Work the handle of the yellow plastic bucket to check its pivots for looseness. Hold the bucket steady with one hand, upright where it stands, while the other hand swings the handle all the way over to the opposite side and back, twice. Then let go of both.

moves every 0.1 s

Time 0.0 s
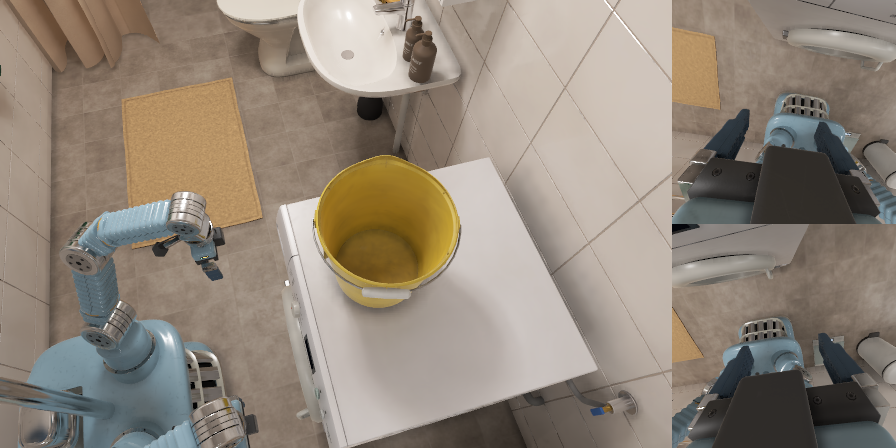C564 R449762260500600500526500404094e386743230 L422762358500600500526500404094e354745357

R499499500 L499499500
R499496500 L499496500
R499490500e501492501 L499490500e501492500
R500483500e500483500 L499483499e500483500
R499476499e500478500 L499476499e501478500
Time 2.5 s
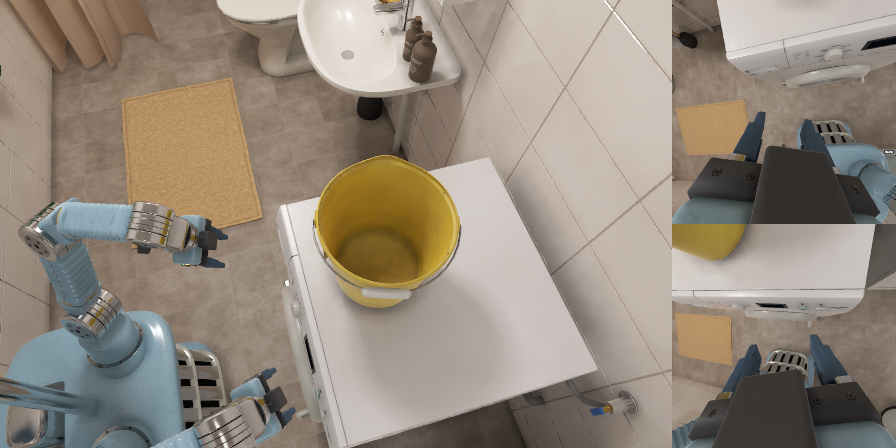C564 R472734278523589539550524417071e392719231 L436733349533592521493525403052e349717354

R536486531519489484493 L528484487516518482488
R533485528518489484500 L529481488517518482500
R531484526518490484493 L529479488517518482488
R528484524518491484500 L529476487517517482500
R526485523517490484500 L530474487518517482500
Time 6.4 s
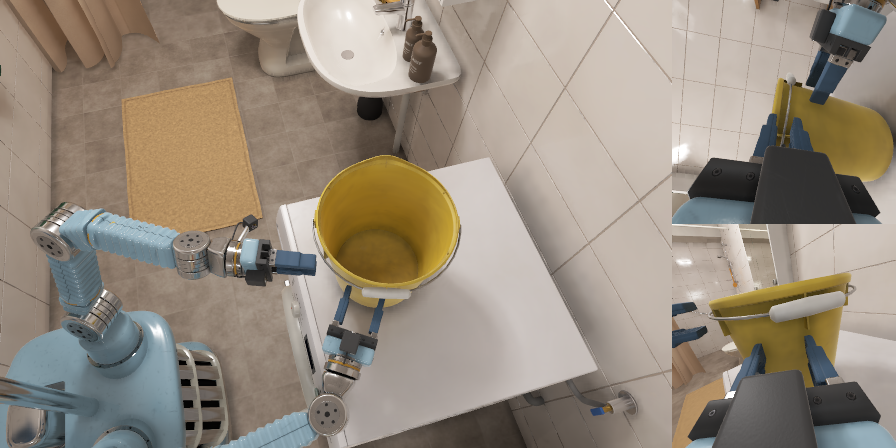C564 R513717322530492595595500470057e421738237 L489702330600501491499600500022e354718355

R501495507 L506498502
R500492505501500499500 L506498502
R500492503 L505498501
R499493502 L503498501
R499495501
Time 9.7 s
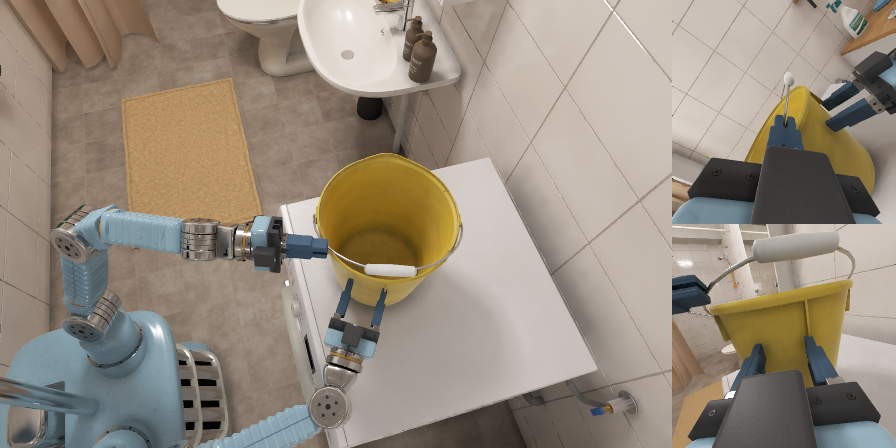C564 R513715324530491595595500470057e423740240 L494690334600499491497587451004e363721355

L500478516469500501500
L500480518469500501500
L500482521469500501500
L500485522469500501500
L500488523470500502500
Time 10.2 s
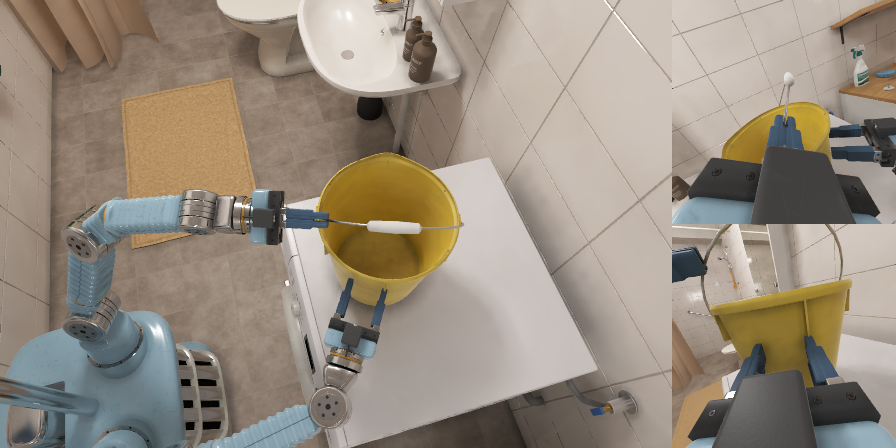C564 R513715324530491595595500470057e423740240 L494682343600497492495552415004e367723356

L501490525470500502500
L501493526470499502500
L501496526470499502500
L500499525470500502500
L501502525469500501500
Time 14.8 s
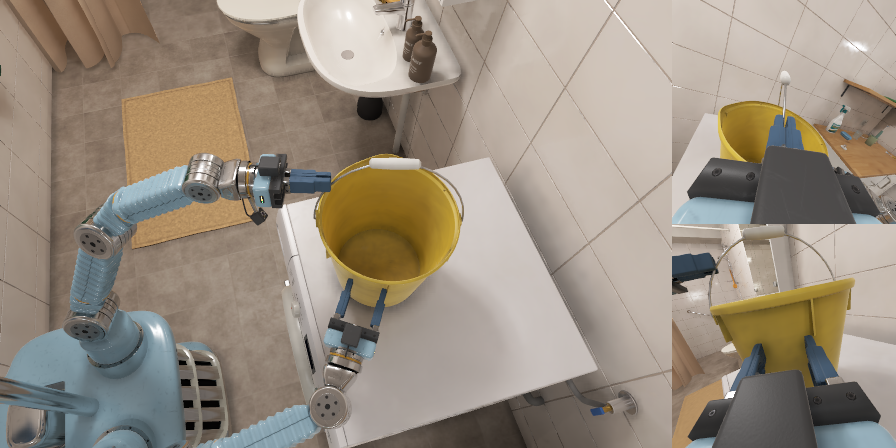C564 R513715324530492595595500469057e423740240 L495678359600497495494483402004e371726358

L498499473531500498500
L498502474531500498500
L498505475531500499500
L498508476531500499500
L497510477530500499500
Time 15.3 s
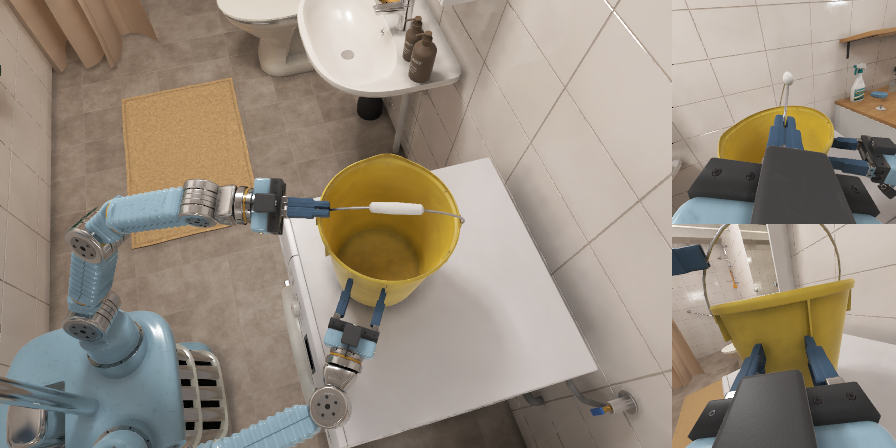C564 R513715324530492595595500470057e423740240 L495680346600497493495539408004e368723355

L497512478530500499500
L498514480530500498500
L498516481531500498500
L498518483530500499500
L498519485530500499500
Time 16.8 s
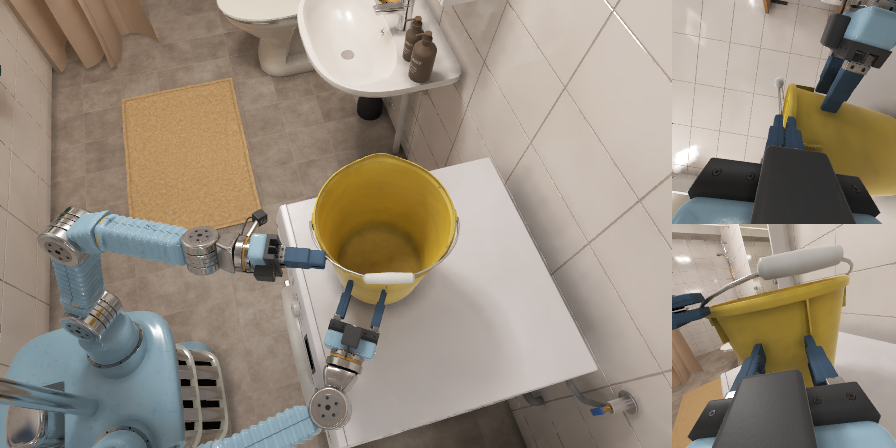C564 R513716324530493595595499470057e423740240 L493698330599495490505600502005e358719353

L503511502490499506500
L503503503481499507500
L501490504474500506500
L497475505472500502500
L499475508472500501500
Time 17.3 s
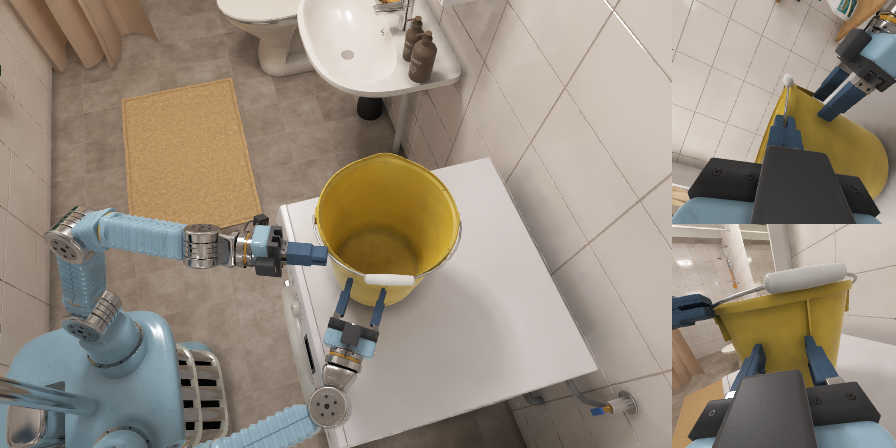C564 R513714324530492595595500470057e423740240 L494695332600500491498595470004e361720354

R500500500 L500477509474500501500
L500483508480500500500
L499489506487500500500
L499494503
hold
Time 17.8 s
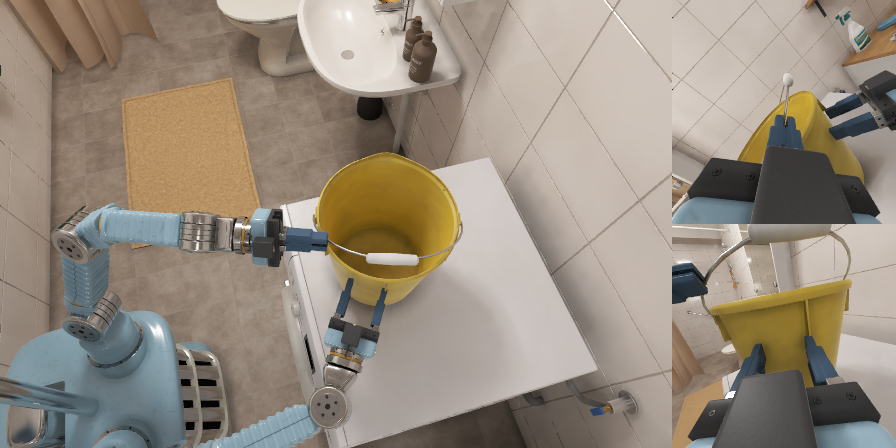C564 R513715324530492595595500470057e423740240 L494688335600499491496582443004e363721354

hold
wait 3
L499499500
L499499500499499500500
hold
hold
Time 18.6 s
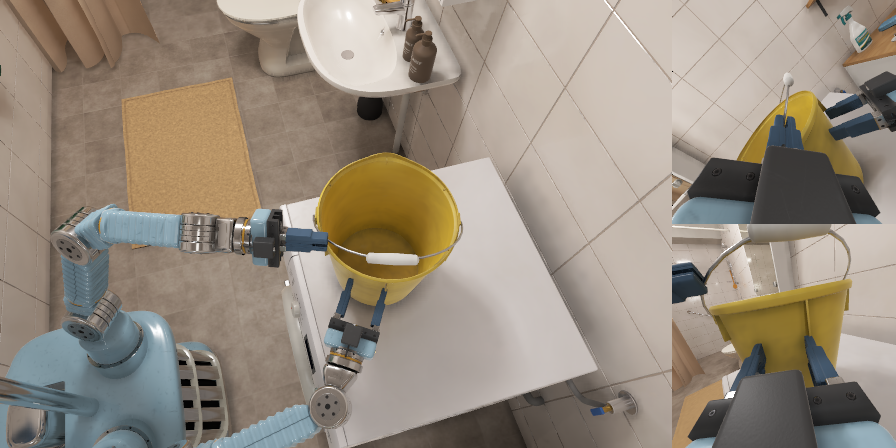C564 R513715324530492595595500470057e423740240 L494688335600499492496581442004e363721354

hold
L499499500500500500510
L499499500500500499509
hold
L498497500
L498497501
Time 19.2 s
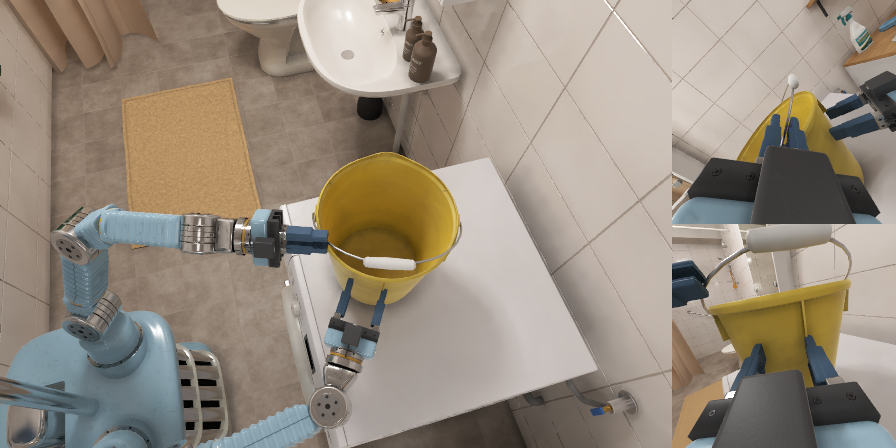C564 R513715324530492595595500470057e423740240 L494688335600498492497581442013e363721354

L498497501500499500493
L498498500
hold
hold
hold
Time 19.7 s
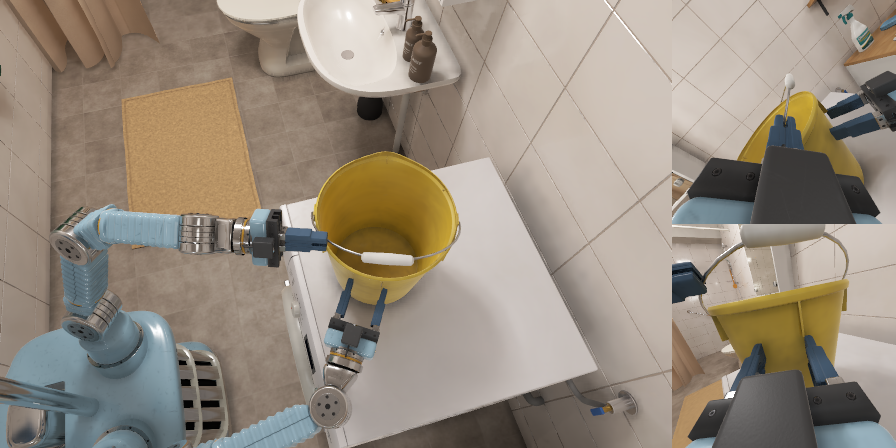C564 R513715324530492595595500470057e423740240 L494688335600498493497582442004e362721353

L498501498503500499500
L498504496507500499500
L498508494513500499500
L499512492518500499500
L499516492523500499500
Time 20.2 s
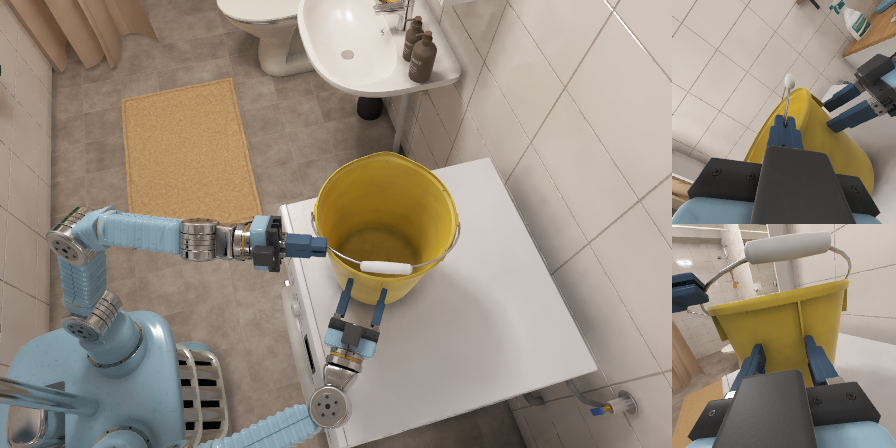C564 R513715324530492595595500470057e423740240 L493692333600498492498590457004e361720353

L499520492526500499500e496499502
L498519495524500499500
L500521497521499500500
L501522499516499502500
L502522501511499503500
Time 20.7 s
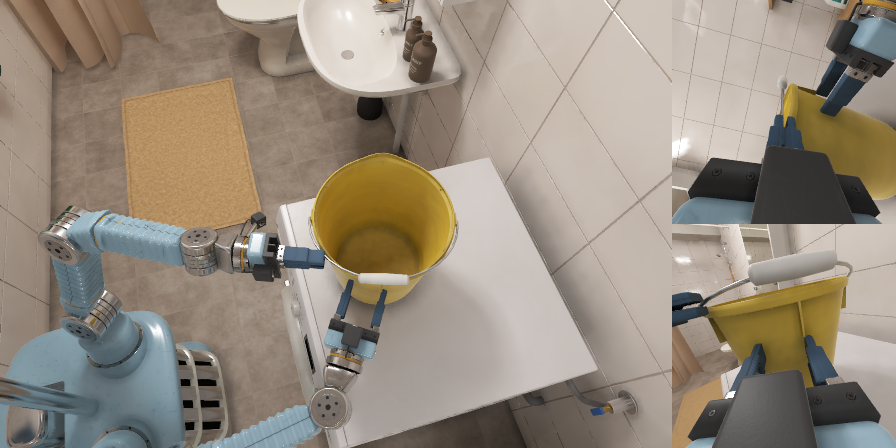C564 R513716324530493595595499470057e423740240 L492697330599495491504600496004e358719353

L503521502
hold
hold
L504512503491499506500
L504504504482499507500
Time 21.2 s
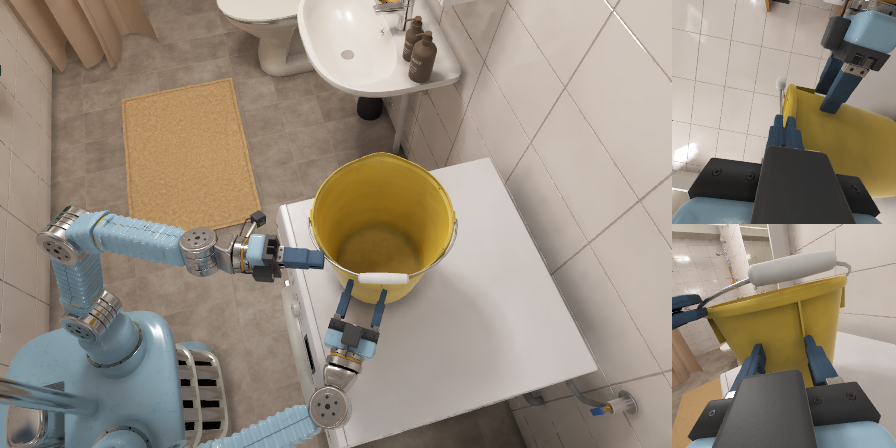C564 R513716324531493595595498469057e423740240 L492697330599495491505600497004e358719353

L503496505475499507500
L501488505472500506500
L500483507471500504500
L499479508473500502500
L499483508479500501500
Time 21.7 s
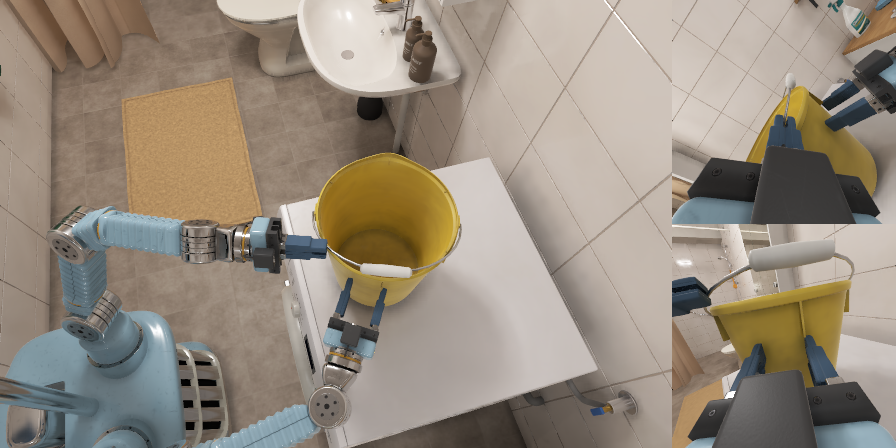C564 R513714324530492595595499469057e423739240 L493691334600498493498588453004e362720354

L499489506487501501500
L499494504493500500500
hold
hold
hold
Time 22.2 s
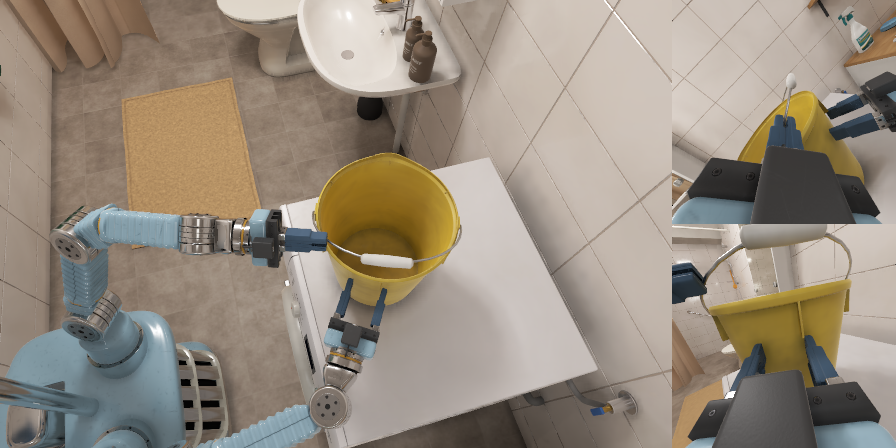C564 R513715324530491595595500470057e423739240 L493688335600498492498581442004e362721354

L499499500500500500509
hold
L497499501500503500500
L495497503500505499500
L494497505500504499500
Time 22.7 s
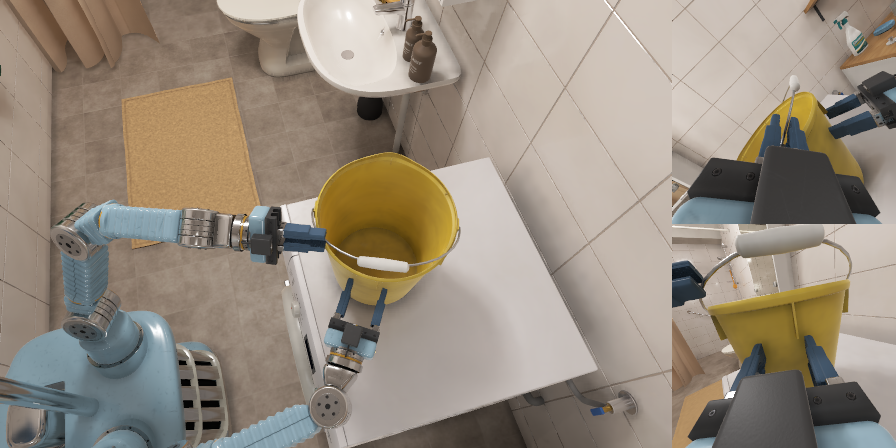C564 R513715324530492595595500470057e423740240 L493688336599497488495581442013e362721356

L495497503500502500493
L497497501500500500500
hold
L499499500
hold
hold
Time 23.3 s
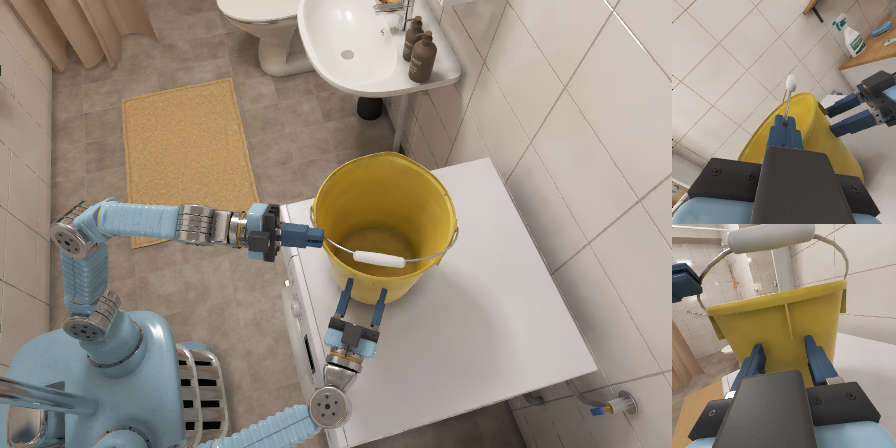C564 R513715324530492595595500470057e423740240 L492688337599497488495581442004e361721357

L499501498503500499500
L499505496508500499500
L498509494513500499500
L498513492518500498500
L498517492523500497500
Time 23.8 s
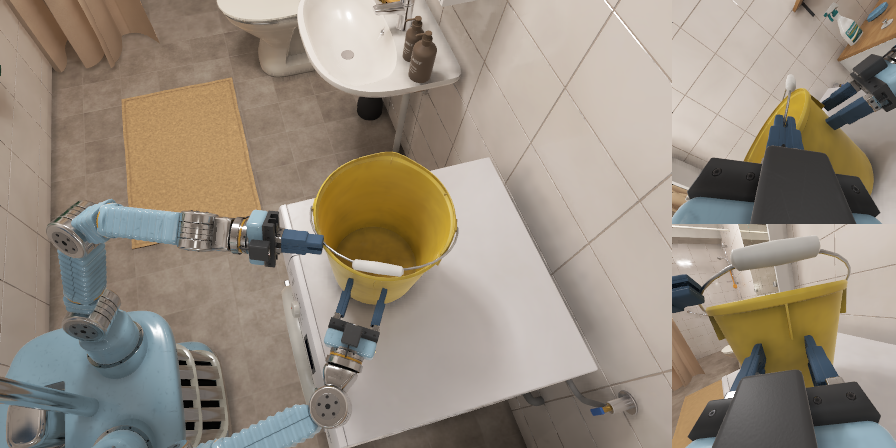C564 R513715324530492595595500470057e423740240 L492691335599498487496589454004e359721357

L498519492526499497500
L499519494525499498500
L499516495521500498500
L499512498515500499500
L498507499510500499500
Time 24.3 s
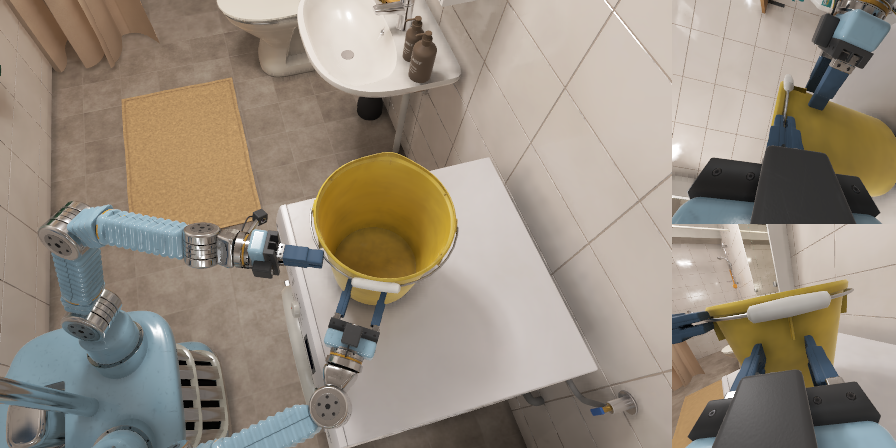C564 R513715324530492595595500470057e423740240 L491702332599499487500600496004e357719356

L498503500
hold
L499499499500500500500
hold
L499498500500500500509
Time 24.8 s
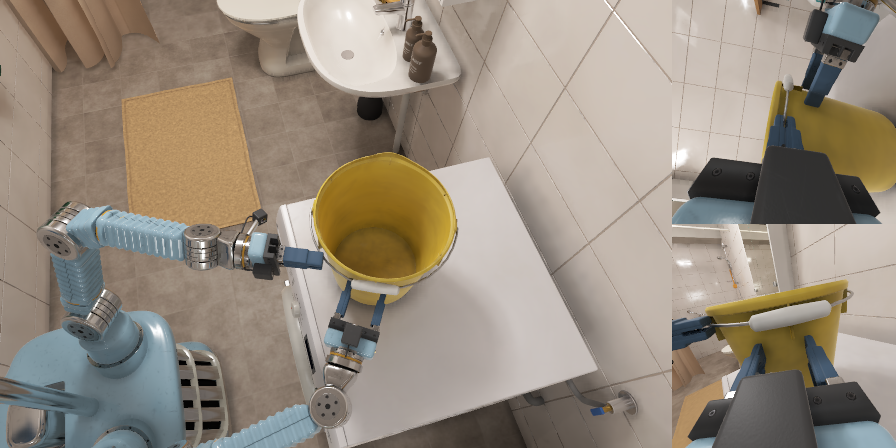C564 R513715324530492595595500470057e423739240 L491703332599499487501600501004e356719356

hold
L499499501
L497500502500503500500
L494499504500505500500
L493498506
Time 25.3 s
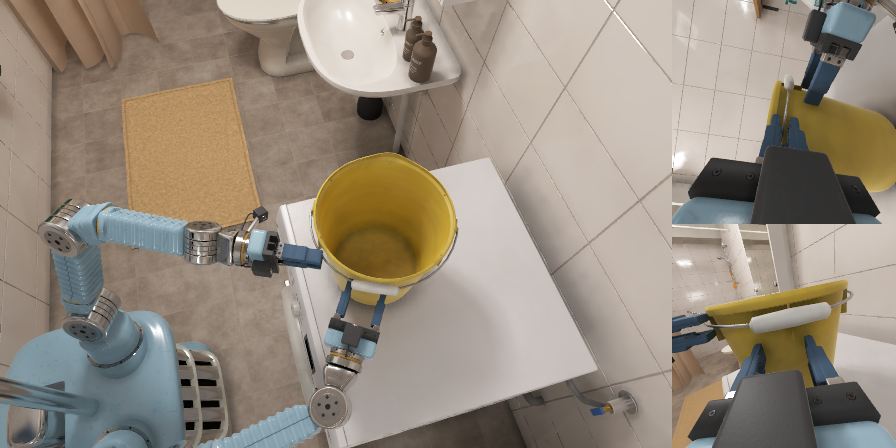C564 R513715324530492595595500470057e423740240 L491703333599500484501600501013e356720359

L494498504500502500494
L496498501
hold
L499498499500500499497
L499498499
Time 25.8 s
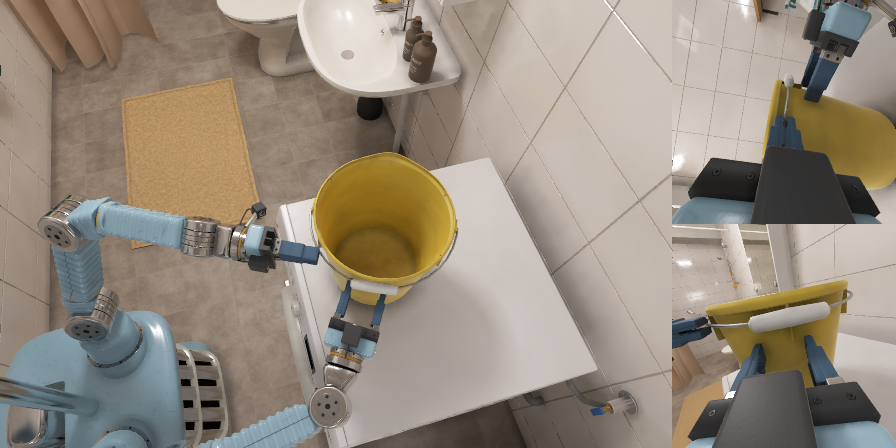C564 R513715324530492595595500470057e423739240 L489703334598499482501600501003e355720361

hold
hold
hold
L498495499497500501500
L498491499492500501500
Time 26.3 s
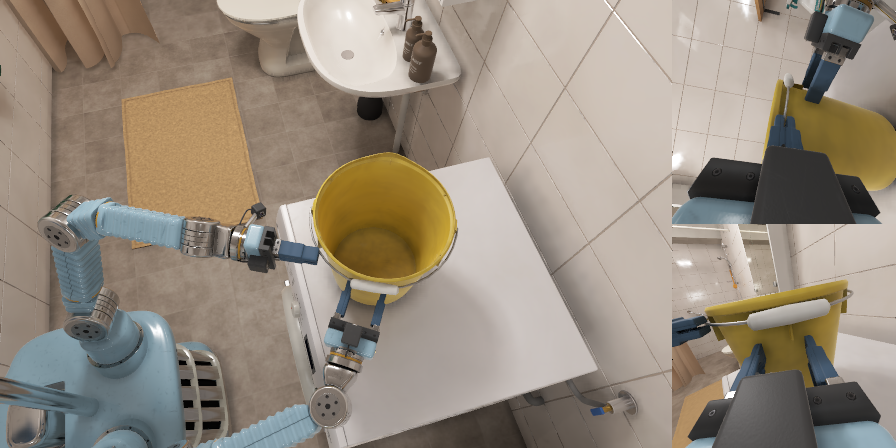C564 R513715324530492595595500470057e423740240 L489702334598500482500600497003e355720360

L499485501485500502500
L499480502480500503500
L500477505475500503500
L500474508471500503500
L500474512470500504500
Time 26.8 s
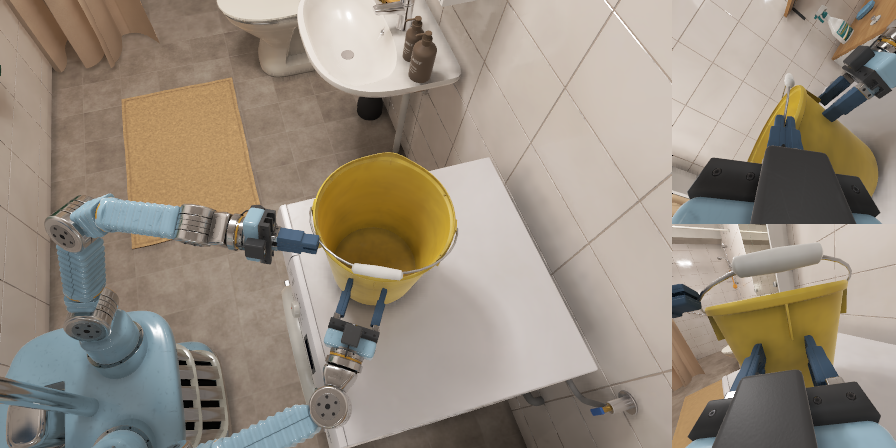C564 R513715324530492595595500469057e423739240 L489692336598498482494590456003e358721361

L501475515470500504500
L502478516470500504500
L502480518470500504500
L502482521470500504500
L502484523470500504500
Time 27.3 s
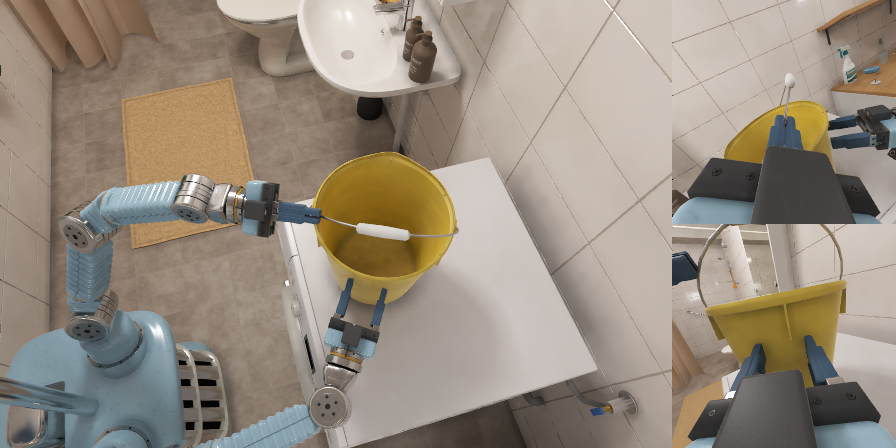C564 R513715324530492595595500469057e423740240 L491681346598497483487552416003e363723361

L503488524470500504500
L503490525470499504500
L504494526469499504500
L504497526470500505500
L504501527470500505500
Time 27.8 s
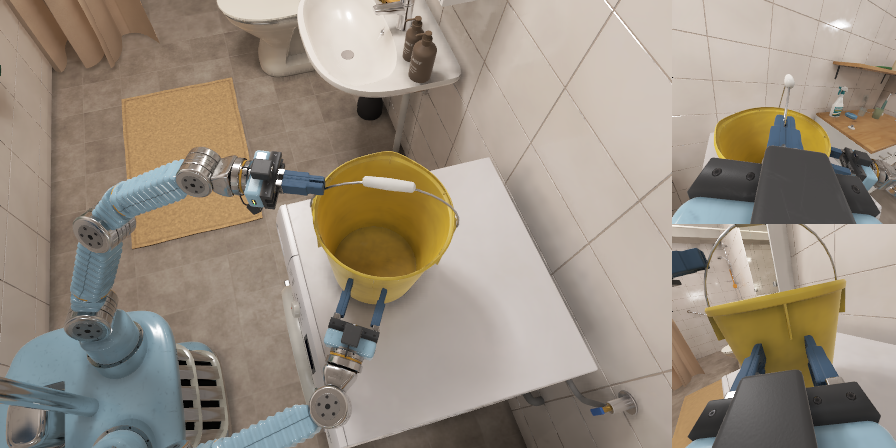C564 R513715324530492595595500469057e423740240 L492677358599495484485504401003e369726362

L504504526470500505500
L504508525470500506500
L504511524470500506500
L504514523470500506500
L503515521470501505500
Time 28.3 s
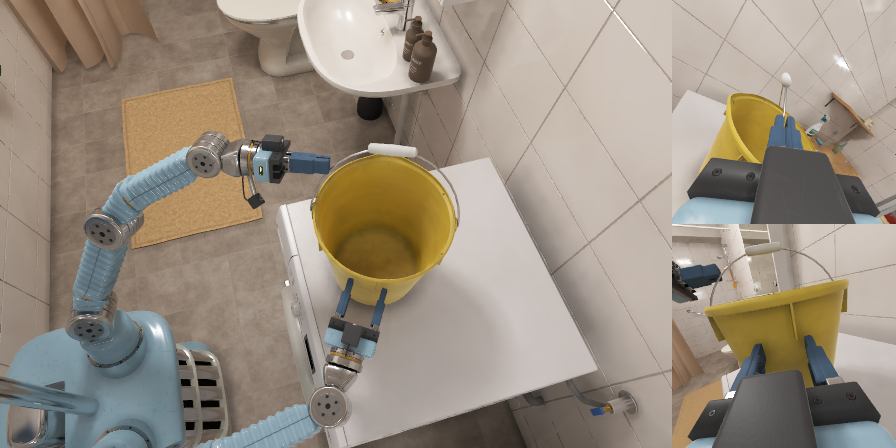C564 R513715324530492595595499470057e423740240 L495681371599496487487450415003e372729365

L502516519471501505500
L502518518471500505500
L502521516470500505500
L501522513470500504500
L500522510470501504500
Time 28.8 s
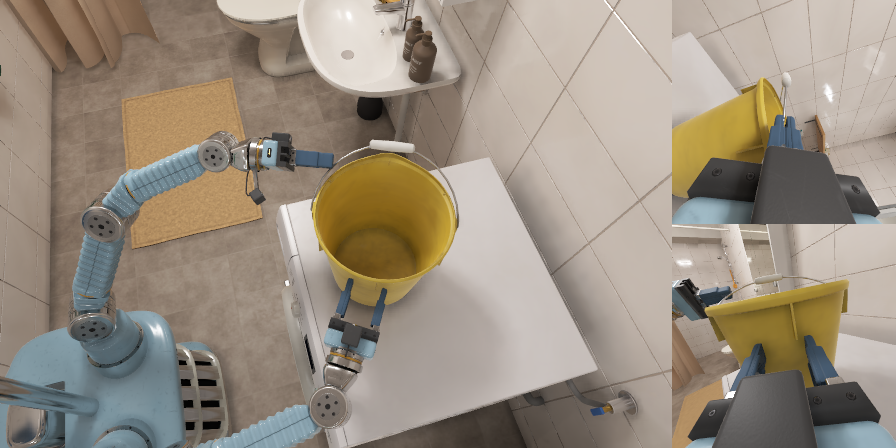C564 R513715324530492595595500470057e423739240 L496692381599497488492409459003e369730370

L500523508471501505500
L500521505473501504500
L499518503477500503500
L499514501483500503500
L499508500490500502500
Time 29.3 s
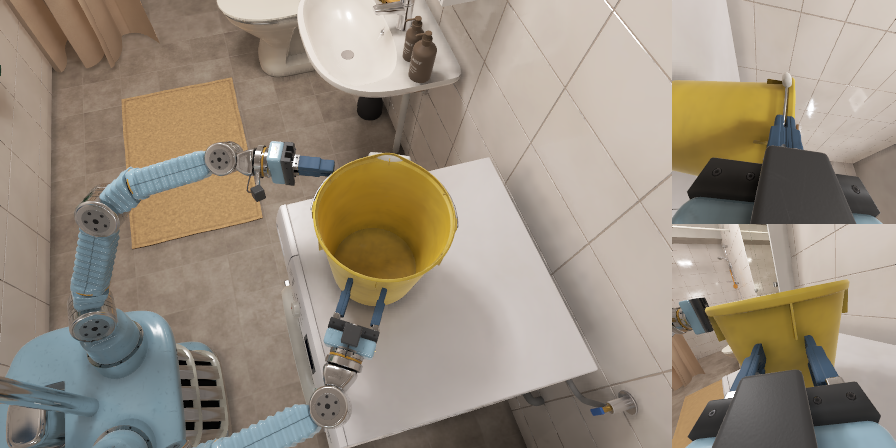C564 R513715324530492595595500470057e423739240 L497703384599499488499400500003e365730374

L499503500495500501500
hold
hold
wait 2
L499495499504500499500
L499491499509499498500
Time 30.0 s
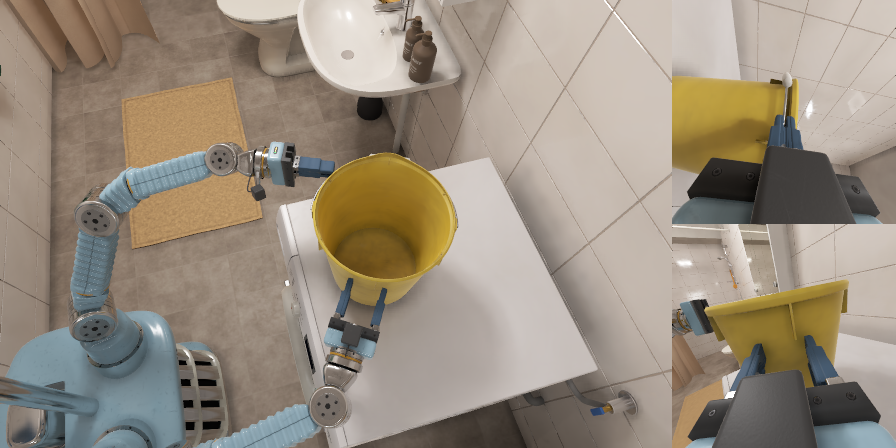C564 R513715324530492595595500470057e423739240 L497703384599499488499400501003e364730374

L499485498515499498500
L498480496520500497500
L498476494525500496500
L498474491529500495500
L497474488530500495500
